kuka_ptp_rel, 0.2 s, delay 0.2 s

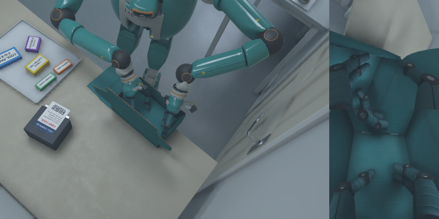R joints 68 19 -60 91 47 -58 96, 484 165 873, 33 58 -74, 93 -33 15, 37, tips 0 -27 145, 12 26 147, -12 27 146. L joints 91 77 -93 117 49 -55 -97, 547 274 927, 61 3 -79, 79 6 61, 59, tips 0 39 145, 12 -38 147, -12 -38 147. Torso joints 473. Base. Camera 992 248 1963, -45 0 -89, -34 93 17

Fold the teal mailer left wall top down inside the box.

R: GRIP(42.8)
L: PTP_REL {A1 -0.40, A2 -0.55, A3 -0.06, A4 -0.15, A5 -0.82, A6 -0.63, A7 1.01}
L: GRIP(59.7)
